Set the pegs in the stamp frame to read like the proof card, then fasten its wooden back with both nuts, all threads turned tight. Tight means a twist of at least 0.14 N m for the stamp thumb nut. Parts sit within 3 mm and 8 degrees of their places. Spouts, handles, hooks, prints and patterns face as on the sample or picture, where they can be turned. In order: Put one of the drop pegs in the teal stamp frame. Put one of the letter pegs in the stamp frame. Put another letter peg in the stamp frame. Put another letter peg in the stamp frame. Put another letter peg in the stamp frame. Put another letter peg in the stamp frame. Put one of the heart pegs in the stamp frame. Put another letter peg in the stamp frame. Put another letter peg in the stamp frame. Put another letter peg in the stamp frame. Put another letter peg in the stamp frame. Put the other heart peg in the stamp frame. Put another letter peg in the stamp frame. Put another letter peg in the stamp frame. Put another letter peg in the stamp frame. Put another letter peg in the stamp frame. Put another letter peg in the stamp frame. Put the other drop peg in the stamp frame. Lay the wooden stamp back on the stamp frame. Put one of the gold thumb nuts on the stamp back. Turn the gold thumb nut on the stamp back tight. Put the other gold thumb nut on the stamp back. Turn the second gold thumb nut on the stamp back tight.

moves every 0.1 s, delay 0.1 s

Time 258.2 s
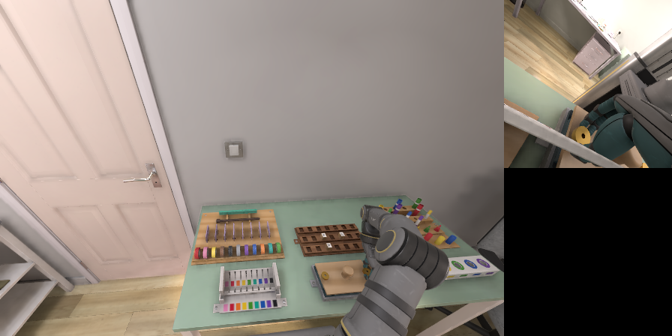C533 R605667332500600500477500403023t512520604i518556606m503555605e574583298

R500500500500474500500t500498500i500502500m500502500
R500500500500457500500t500494500i500507500m500507500
R501500501500442500500t501496500
R500499501500431500500t501499500
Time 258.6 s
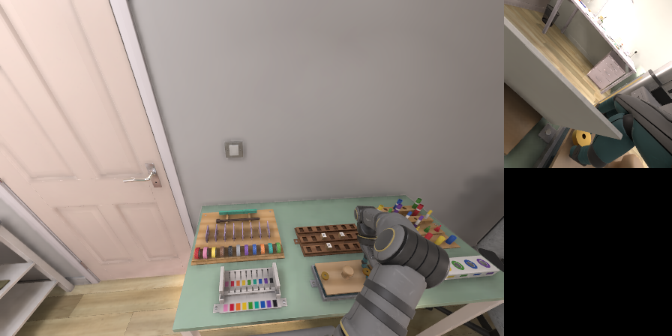C533 R605667332500600500507500400031t512516604i518560606m503559605e572581298

R500499501500426500500i500501499
R500499501500425500500e478466470
R499499501500428500500
R498500500500448500500
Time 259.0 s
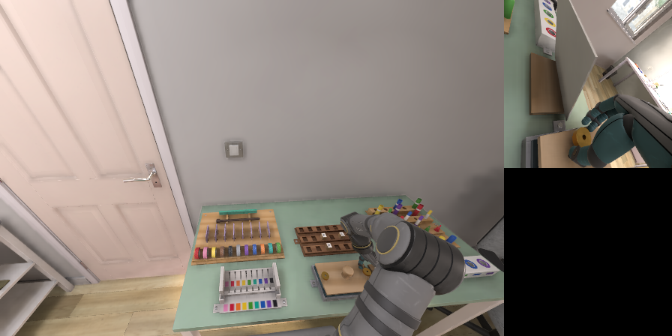C533 R606667332500600500582500443033t512516604i518563605m503562605e564568289

R498500500500470500500
hold
hold
hold
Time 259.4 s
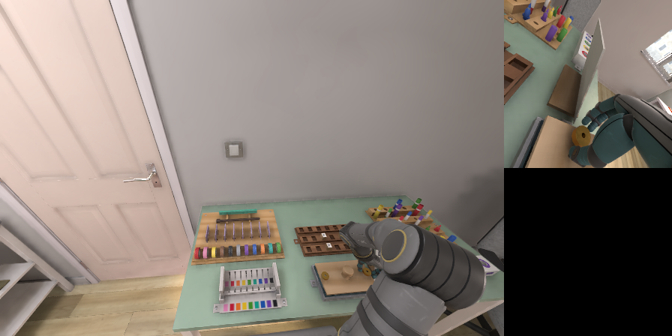C533 R605667332500600500594500467033t512516604i518563605m503562605e561565286

hold
R500499500500501500500t500505500i500496500m500495500
R501499500500502500500
R501499500500505500500m500495500
R500500500500508500500t500499500i500497500m500495500
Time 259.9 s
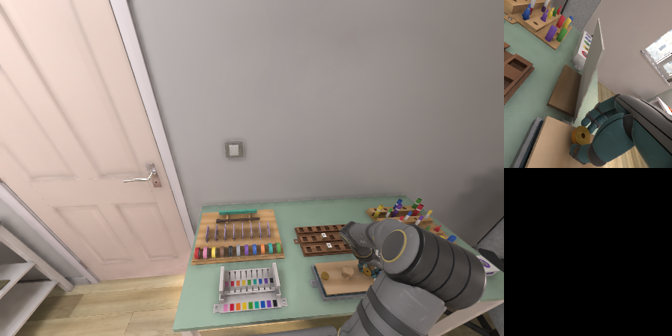C533 R605667332500600500594500466027t512520604i518559605m503558605e561565285

R500500500500515500500i500497500m500495500
R500500500500524500500i500497500m500495500
R501500500500540500500i500497500m500495500
R500500500500556500500i500497500m500500499
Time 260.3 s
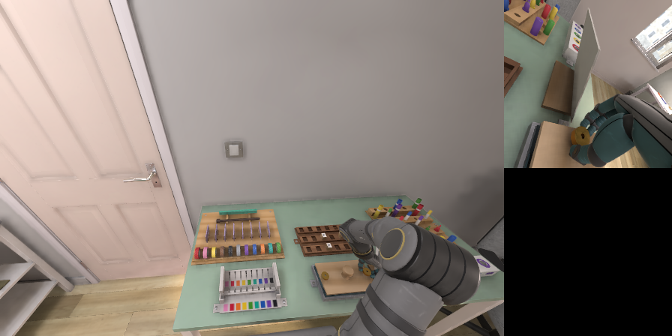C533 R606667332500600500586500450024t512518604i518556605m503553606e562566287

R499500500499568500500i500497500m500501499
R499500500499573500500i500496500
R498500501499574500500t501502500i500501500
R498500501499571500500t501507499i500498499m500497499
